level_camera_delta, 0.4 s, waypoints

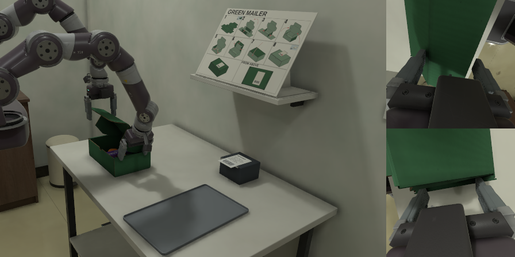R -205 543 1211, -29 88 37, 79 1 61, 94. L -349 425 1316, 1 100 1, -78 2 -62, 94. Base. Camera 632, 2 33 94, 100 -5 0

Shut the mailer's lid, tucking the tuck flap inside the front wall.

R499512500498500498500 L475536478493501522499 B500500500
